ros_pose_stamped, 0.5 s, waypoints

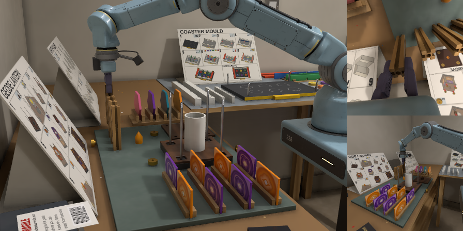R 699 -230 152, 0 0 -100, 0 100 0, 21. Base. Camera 806 905 406, -25 -92 -29, -97 26 0
pose: {position: {x: 0.6990, y: -0.2304, z: 0.1518}, orientation: {x: 0.001, y: -1.000, z: -0.001, w: 0.001}}
gripper: {position: 0.0210}
base: {forward: 0.0000, left: 0.0000, turn_left: 0.000}

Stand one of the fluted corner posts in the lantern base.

pose: {position: {x: 0.6862, y: -0.2006, z: 0.2669}, orientation: {x: 0.000, y: -1.000, z: -0.001, w: 0.002}}
gripper: {position: 0.0000}
base: {forward: 0.0000, left: 0.0001, turn_left: 0.000}
